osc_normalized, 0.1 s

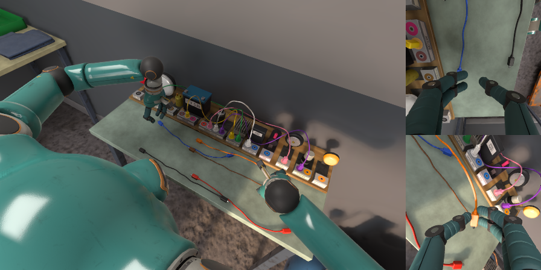R 420 -276 106, 61 6 -79, 70 -50 50, 8, tips 0 -11 144, 12 15 146, -12 14 147. L 453 218 104, 1 9 -100, -99 11 0, 19, tips 0 19 146, 12 -18 147, -12 -18 147. Base. Camera 12 -221 729, 57 29 -77, 50 -86 5

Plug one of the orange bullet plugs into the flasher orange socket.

[-0.016, -0.110, 0.003, 0.052, -0.057, -0.037, 1.00, 0.000, 0.000, 0.000, 0.000, 0.000, 0.000, 0.000, 0.000, 0.000, 0.000, 0.000, 0.000, 0.000, 0.000, 0.000, 0.69, 0.000, 0.000, 0.000, 0.000, 0.000, 0.000, 0.000, 0.000, 0.000, 0.000, 0.000, 0.000]
